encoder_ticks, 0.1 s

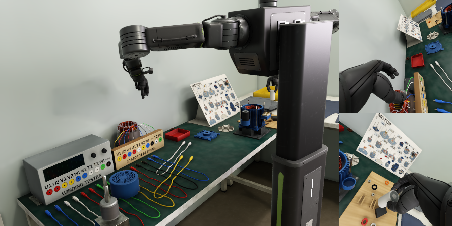R joints 20 94 -63 101 66 -13 28, 390 -490 212, -3 3 -100, 100 1 -3, 23, tips 13 21 104, 20 56 105, 6 56 105, -9 35 48, -18 35 43. L joints 95 73 -113 101 101 -37 -21, 511 318 323, 0 1 -100, -75 66 0, 44, tips 13 -11 105, 20 -68 105, 5 -68 105, -8 -34 55, -18 -33 50. Torso joints 872. Base. Camera -664 909 627, 81 -50 -29, -54 -84 -8
2270,3118,1337,3199,2794,1901,2368,23,13,21,104,20,56,105,6,56,105,-9,35,48,-18,35,43,3129,2877,767,3196,3197,1630,1806,44,13,-11,105,20,-68,105,5,-68,105,-8,-34,55,-18,-33,50,872,0,0,2048

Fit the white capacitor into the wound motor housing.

2325,3133,1333,3354,2544,1790,2628,8,15,39,99,19,48,103,5,47,102,-9,35,48,-18,35,43,3129,2877,767,3195,3197,1631,1805,44,13,-11,105,20,-68,105,6,-68,105,-8,-34,55,-18,-33,49,872,0,0,2048
